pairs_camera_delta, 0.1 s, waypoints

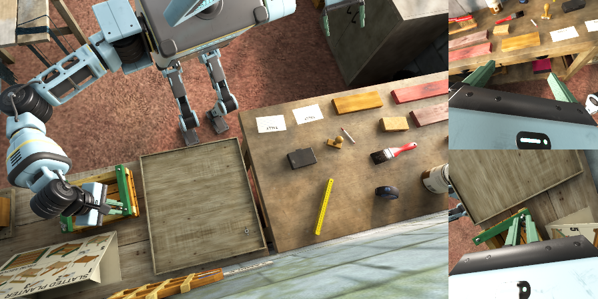R -323 178 796, 35 31 89, 0 95 -32, 12. L 458 -460 1003, 24 92 30, -93 14 33, 110. Base. Camera 964, 3 -33 -94

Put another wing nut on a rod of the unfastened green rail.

R: position x=+11 y=+0 z=+4 rotation rx=+0.1 ry=+0.1 rz=+0.4 grip=-12 | L: position x=+0 y=+0 z=+0 | base forward=+0 left=+0 turn_left=+0.0
